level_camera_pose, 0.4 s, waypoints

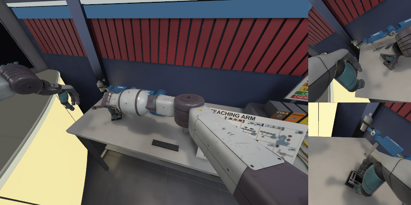R -312 594 584, 0 100 0, -25 0 97, 45, tips 21 25 153, 30 90 154, 5 90 155. L -472 391 460, 1 100 0, 13 0 -99, 28, tips 21 -34 153, 30 -83 154, 5 -82 154. Base. Head 3 39. Camera 1483, 0 63 78, 100 0 0
R422649396500600500475500597045t500500500i500500500m500500500 L382598365501600500513500401028t500500500i500500500m500500500 B500500500 E500500

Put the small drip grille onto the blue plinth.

R422650396500600500475500597031t502518497i500489497m500493498 L382598365500600500513500401028i500499500m500499500
